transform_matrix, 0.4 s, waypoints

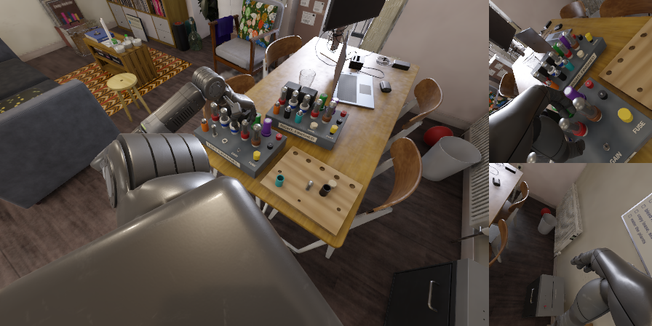R 553 -228 1336, 0 0 -100, 100 0 0, 96, tips 15 -12 123, 21 106 124, 4 106 125, -13 107 122, -28 104 102. L 310 516 953, 0 2 -100, -100 -7 -1, 43, tips 15 -18 124, 24 -75 125, 6 -76 125, -10 -40 66, -21 -39 59. Base. Head 58 54. Camera 31 63 1452, 31 49 -81, 85 -53 0
right matrix: 0.001 1.000 0.001 0.553 1.000 -0.001 -0.003 -0.228 -0.003 0.001 -1.000 1.336; gripper: 0.096; thumb: 0.015 -0.012 0.123; index: 0.021 0.106 0.124; middle: 0.004 0.106 0.125; ring: -0.013 0.107 0.122; little: -0.028 0.104 0.102
left matrix: 0.068 -0.998 0.005 0.310 -0.997 -0.068 0.020 0.516 -0.020 -0.006 -1.000 0.953; gripper: 0.043; thumb: 0.015 -0.018 0.124; index: 0.024 -0.075 0.125; middle: 0.006 -0.076 0.125; ring: -0.010 -0.040 0.066; little: -0.021 -0.039 0.059
base: 0.000 0.000 0.000
head: 1.008 0.950

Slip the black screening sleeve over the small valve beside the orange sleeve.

right matrix: 0.001 1.000 0.002 0.553 1.000 -0.001 -0.001 -0.228 -0.001 0.002 -1.000 1.336
left matrix: -0.031 -1.000 0.002 0.377 -0.999 0.031 0.008 0.384 -0.008 -0.002 -1.000 0.922; thumb: 0.015 -0.018 0.125; index: 0.024 -0.076 0.125; middle: 0.006 -0.076 0.126
